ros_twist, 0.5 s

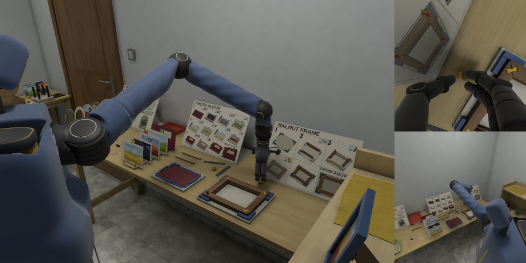R 293 -976 47, 0 0 -100, -88 48 0, 19, tips 0 -21 176, 15 20 178, -15 20 178. Base. Camera -906 -435 874, 90 -17 -41, -20 -98 -4

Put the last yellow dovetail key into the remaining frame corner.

twist: {linear: {x: 0.000, y: 0.001, z: -0.043}, angular: {x: -0.01, y: -0.01, z: 0.00}}
gripper: {position: 0.019}
thumb: {thumb_x: 0.000, thumb_y: 0.000, thumb_z: 0.000}
index: {index_x: 0.000, index_y: 0.000, index_z: 0.000}
middle: {middle_x: 0.000, middle_y: 0.000, middle_z: 0.000}
cmd_vel: {linear: {x: 0.000, y: 0.000}, angular: {z: 0.000}}
